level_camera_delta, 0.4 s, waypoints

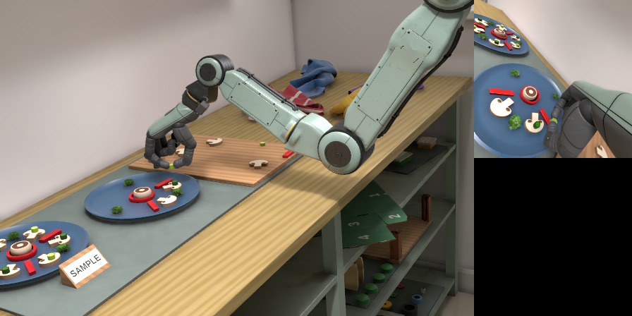R -215 572 1539, -3 100 1, -98 -3 19, 1, tips 22 39 128, 25 67 131, 8 53 80, -14 50 71. Base. Camera 627, -3 34 94, 99 10 0

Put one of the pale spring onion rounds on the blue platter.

R502506416499500500499t500502499i500498499m500500501r500500501 B500500500
